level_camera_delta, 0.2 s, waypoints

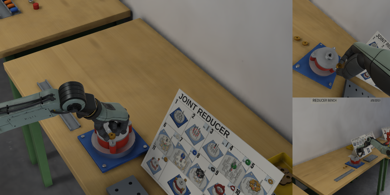R -113 1038 1014, 0 100 -1, 84 1 54, 8, tips 20 37 148, 21 75 150, 9 54 76, -14 51 67. Base. Camera 1975, 0 66 76, 100 0 0

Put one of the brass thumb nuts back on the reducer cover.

R500505500500500500492t501510497i502489497m500499501r500499501 B500500500
